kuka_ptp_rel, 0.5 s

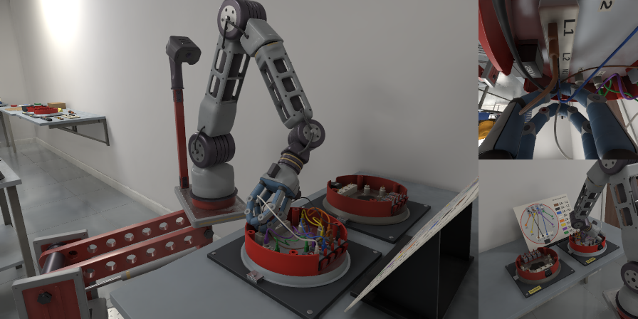R joints 68 17 132 -64 54 51, 296 -430 74, -67 -28 -69, 37 -93 1, 0, tips 18 -6 145, 18 8 146, -18 4 146, -18 -4 146. Torso joints 285. Base. Camera 23 -1037 414, 34 90 -27, 93 -36 -2

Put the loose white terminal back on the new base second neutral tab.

PTP_REL {A1 0.01, A2 0.19, A3 0.08, A4 -0.19, A5 -0.12, A6 0.30}
SET_thumb({thumb_x 0.3, thumb_y -0.6, thumb_z 0.1})
SET_index({index_x 0.0, index_y -0.7, index_z -0.1})
SET_middle({middle_x 0.0, middle_y -0.2, middle_z -0.2})
SET_ring({ring_x 0.0, ring_y 0.6, ring_z -0.1})
